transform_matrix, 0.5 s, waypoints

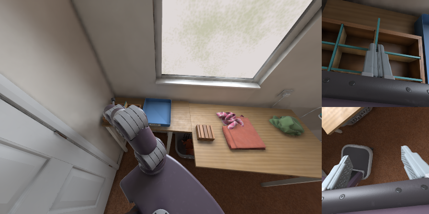R 244 -313 333, 36 14 -92, 30 -95 -2, 94. L 164 728 122, 58 52 -63, 67 -75 1, 3. Base. Head 47 50. Camera -8 58 845, 44 47 -76, 73 -69 0
right matrix: 0.882 0.303 0.360 0.244 0.272 -0.953 0.136 -0.313 0.384 -0.022 -0.923 0.333; gripper: 0.094
left matrix: 0.463 0.667 0.584 0.164 0.422 -0.745 0.516 0.728 0.780 0.008 -0.626 0.122; gripper: 0.003
base: 0.000 0.000 0.000
head: 0.815 0.867

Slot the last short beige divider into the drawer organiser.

right matrix: 0.882 0.304 0.359 0.244 0.272 -0.952 0.137 -0.313 0.384 -0.023 -0.923 0.333
left matrix: 0.461 0.666 0.586 0.164 0.417 -0.746 0.520 0.728 0.784 0.005 -0.621 0.114; gripper: 0.000
